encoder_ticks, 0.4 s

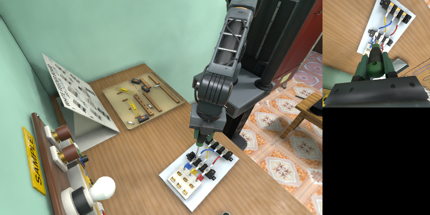R joints -30 28 89 0 64 166, 486 248 1011, -2 -1 -100, -70 72 1, 31. Torso joints 498. Base. Camera 796 447 1484, -41 -56 -72, -81 58 0
1705,2371,3059,2051,2773,3935,31,498,0,0,2048

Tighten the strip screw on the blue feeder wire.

1701,2364,3057,2043,2779,3582,22,498,0,0,2048
